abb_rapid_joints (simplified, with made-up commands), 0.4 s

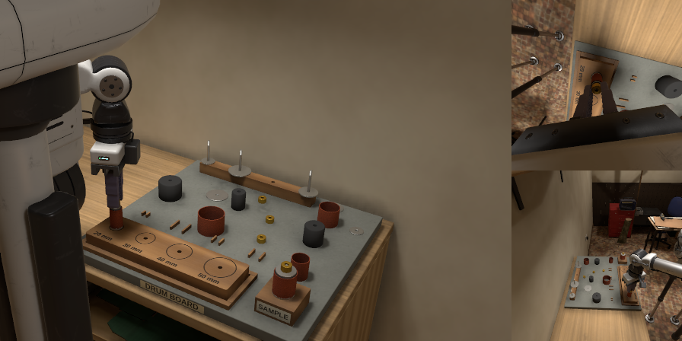R joints -93 106 90 139 79 78 -161, 534 124 918, 0 1 -100, 90 43 0, 17. Torso joints 629. Base. Camera -163 -486 1455, 80 38 -46, 46 -89 7
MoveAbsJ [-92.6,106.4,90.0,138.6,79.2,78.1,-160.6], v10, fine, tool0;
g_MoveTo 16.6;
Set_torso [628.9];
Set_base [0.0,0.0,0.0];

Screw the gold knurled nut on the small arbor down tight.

MoveAbsJ [-92.8,102.7,88.5,138.8,80.8,81.5,-109.0], v40, fine, tool0;
g_MoveTo 10.0;
Set_base [-0.2,-0.1,0.0];
